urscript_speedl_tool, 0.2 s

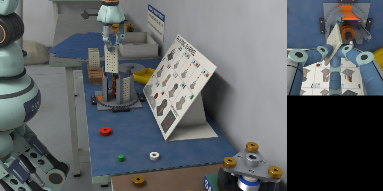R -107 317 1084, 0 100 0, 31 0 95, 0, tips 0 -12 146, 5 3 146, -6 3 146. Base. Camera 556, 1 43 90, 100 -3 0

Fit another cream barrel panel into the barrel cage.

speedl(in_tool([-0.003, -0.001, 0.053, 0.00, 0.00, 0.00]), a=5)
rq_move(241)
set_thumb([0.000, 0.000, 0.000])
set_index([0.000, 0.000, 0.000])
set_middle([0.000, 0.000, 0.000])
set_base([0.000, 0.000, 0.00])
